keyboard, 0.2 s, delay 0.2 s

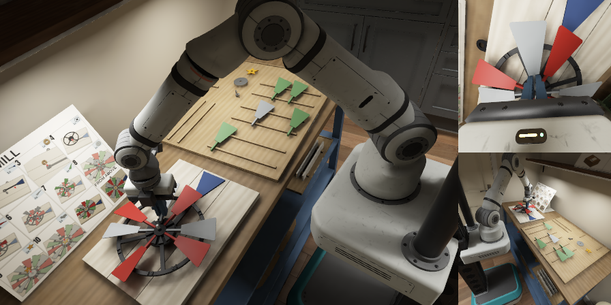R -265 670 492, -1 100 -1, 100 1 -7, 5. Base. Camera 744, -9 70 71, 99 13 0

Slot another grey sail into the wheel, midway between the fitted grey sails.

> f4 s2 x5
